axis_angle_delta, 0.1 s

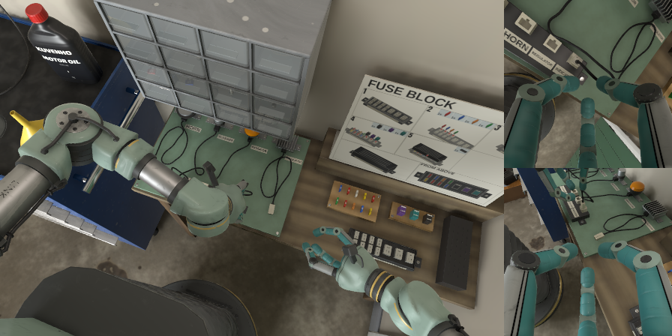R 411 -274 950, 33 80 -50, 71 -56 -43, 29, tips 0 -22 146, 20 11 147, -20 11 147. L 463 -56 900, 43 -2 -90, 85 -33 41, 24, tips 0 20 146, 17 -10 147, -17 -10 146. Base. Camera 232 -192 1721, 37 14 -92, 34 -94 -1

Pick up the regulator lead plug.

right position: 0.0 0.0 0.1; rotation: 0.33 -0.94 -0.12 0.1; gripper: 2.9; thumb: 0.0 0.1 0.0; index: 0.0 0.0 0.0; middle: 0.0 0.0 -0.1
left position: -0.5 -6.0 -1.4; rotation: -0.28 -0.45 0.84 17.8; gripper: 2.4; thumb: 0.0 0.0 0.0; index: 0.1 0.0 0.0; middle: 0.0 0.0 0.0
base: 0.0 0.0 0.0
